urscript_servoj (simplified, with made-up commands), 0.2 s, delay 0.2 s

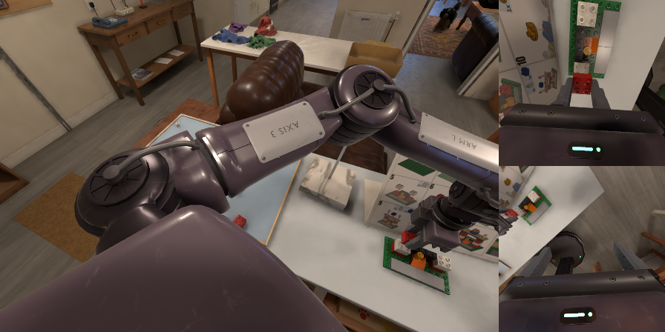R joints -22 141 33 102 -77 43 138, 471 -305 352, 3 -1 -100, -10 -100 1, 110. L joints 97 -5 -116 57 -71 20 93, 558 -31 97, 0 0 -100, -88 -48 1, 30. Torso joints 767. Base. Head 54 50. Camera 102 59 633, 37 52 -77, 81 -59 -1
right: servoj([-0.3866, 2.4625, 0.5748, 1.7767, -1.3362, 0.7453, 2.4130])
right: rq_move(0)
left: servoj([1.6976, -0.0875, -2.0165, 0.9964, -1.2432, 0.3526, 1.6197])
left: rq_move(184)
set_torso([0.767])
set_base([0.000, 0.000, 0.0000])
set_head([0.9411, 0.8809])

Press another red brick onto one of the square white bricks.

right: servoj([-0.3868, 2.4634, 0.5761, 1.7767, -1.3363, 0.7463, 2.4142])
left: servoj([1.6695, -0.1507, -2.0436, 0.9014, -1.2305, 0.3669, 1.5890])
left: rq_move(207)
set_base([0.000, 0.000, 0.0005])
set_head([0.9400, 0.8805])
